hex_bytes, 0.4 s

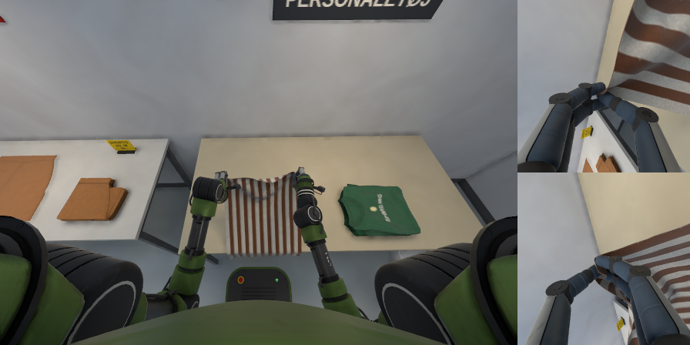R 172 689 422, -2 63 77, -13 77 -63, 0, tips 0 -7 143, 12 -2 144, -12 3 146. L -155 689 413, -2 54 84, 15 84 -53, 0, tips 0 2 141, 12 -6 145, -12 -2 143. Base. Head 0 57. Camera 1829, 0 84 54, 100 0 0

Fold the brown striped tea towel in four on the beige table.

8127669447B280C805FFF80080080080080080080080080081C7969557DA809808FFF800800800800800800800800800800800800800800
